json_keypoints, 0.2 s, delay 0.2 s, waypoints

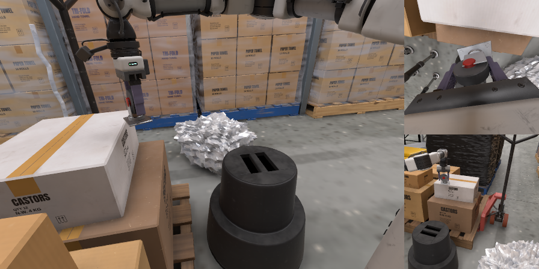R 520 476 668, -1 0 -100, 91 42 0, 63. Camera 35 356 798, 90 -9 -43, -12 -99 -6
{"arm": {"points": [520.7, 475.2, 788.4, 482.2, 458.1, 668.5, 557.9, 493.0, 668.2]}}

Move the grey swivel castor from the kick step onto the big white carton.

{"arm": {"points": [477.4, 570.4, 791.8, 446.6, 556.3, 671.5, 509.7, 586.4, 672.1]}}
